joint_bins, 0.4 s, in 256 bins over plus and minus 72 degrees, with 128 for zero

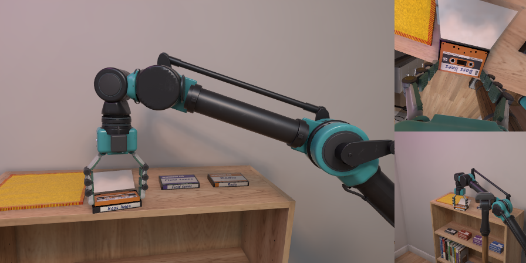R joints -74 50 74 3 91 64, 420 753 26, -5 0 -100, 17 -98 -1, 99. Camera -184 709 302, 96 -22 -19, -22 -98 5

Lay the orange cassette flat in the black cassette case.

128 128 129 128 128 128 242
